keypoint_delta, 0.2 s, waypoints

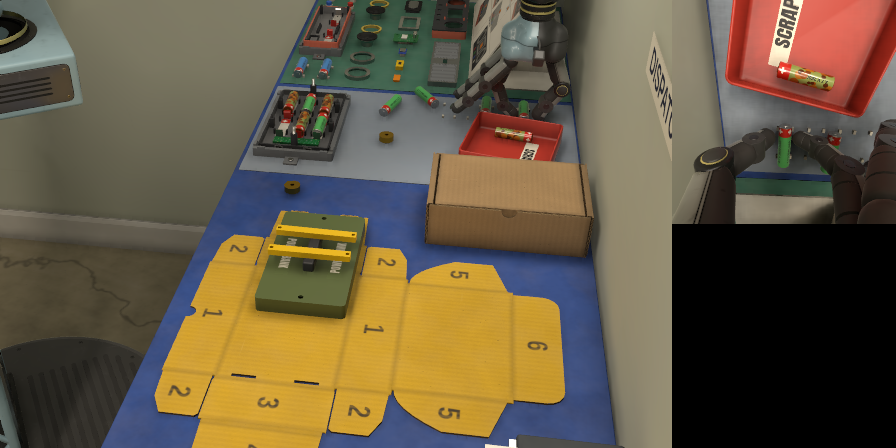R 340 762 1481, 0 100 0, -99 0 15, 23, tips 0 -24 176, 30 122 159, 0 22 178, -30 119 162. Base. Camera 1610, 0 57 82, 100 0 0

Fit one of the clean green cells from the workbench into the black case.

R500502500496501501505501499t500500500i500503497m500500501r500503497 B500500500
